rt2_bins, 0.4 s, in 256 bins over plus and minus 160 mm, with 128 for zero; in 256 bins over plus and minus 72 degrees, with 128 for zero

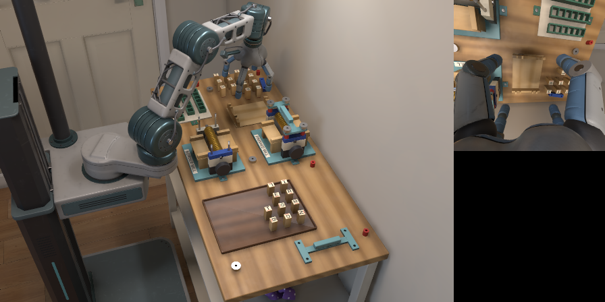R 570 191 173, -4 16 -99, 64 76 10, 138, tips 0 -79 158, 79 0 159, 0 78 159, -78 0 159. Base. Camera 73 -1135 1141, 23 70 -68, 95 -31 0

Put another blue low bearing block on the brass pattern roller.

0 155 208 93 138 129 134 27 128 125 127 133 128 127 128 134 127 122 128 127 128 128 128
